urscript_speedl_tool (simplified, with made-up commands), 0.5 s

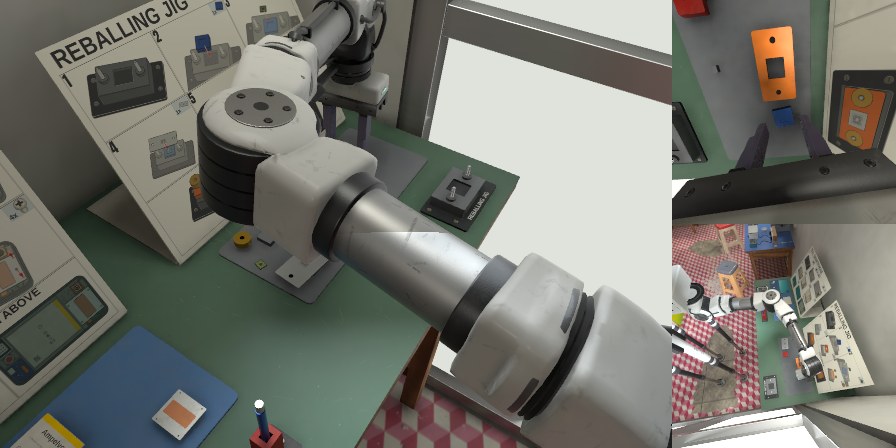R 32 500 671, 1 100 0, -91 1 42, 44. Base. Camera 546, 2 72 69, 100 -3 0

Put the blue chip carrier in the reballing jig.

speedl(in_tool([0.000, -0.001, 0.020, 0.00, 0.00, -0.01]), a=5)
rq_move(152)
set_base([0.000, 0.000, 0.000])
